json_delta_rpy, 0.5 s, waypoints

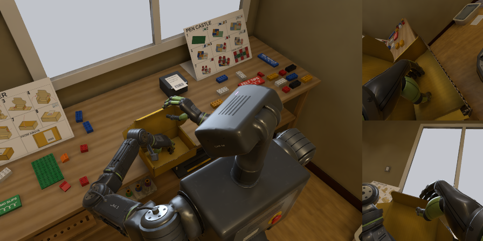R 518 -75 235, 69 59 -42, 52 0 86, 27, tips 15 26 124, 21 68 125, 4 67 125, -13 68 122, -27 70 109. L 480 -23 17, 7 -1 -100, 0 100 -1, 54, tips 15 -12 124, 21 -80 125, 4 -81 125, -13 -81 122, -27 -84 109. Base. Camera -212 334 1082, 57 -37 -73, -55 -84 0

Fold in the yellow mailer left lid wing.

{"right": {"position": {"x": -22.4, "y": -17.8, "z": 13.5}, "grip": 0.27, "thumb": {"thumb_x": 0.0, "thumb_y": 0.1, "thumb_z": 0.0}, "index": {"index_x": -0.1, "index_y": -0.2, "index_z": -0.2}, "middle": {"middle_x": 0.1, "middle_y": 0.6, "middle_z": -0.4}, "ring": {"ring_x": 0.1, "ring_y": 0.6, "ring_z": 0.3}, "little": {"little_x": 0.0, "little_y": 0.1, "little_z": 0.0}}, "left": {"position": {"x": -1.5, "y": 0.8, "z": -7.9}, "rotation": {"roll": -0.3, "pitch": 0.2, "yaw": 0.0}, "grip": 0.54, "thumb": {"thumb_x": 0.2, "thumb_y": -1.6, "thumb_z": 0.3}, "index": {"index_x": -0.1, "index_y": 0.0, "index_z": -0.3}, "middle": {"middle_x": 0.0, "middle_y": 0.7, "middle_z": 0.0}, "ring": {"ring_x": 0.0, "ring_y": -0.2, "ring_z": 0.0}}, "base": {"forward": 0.2, "left": 0.0, "turn_left": 0.0}}
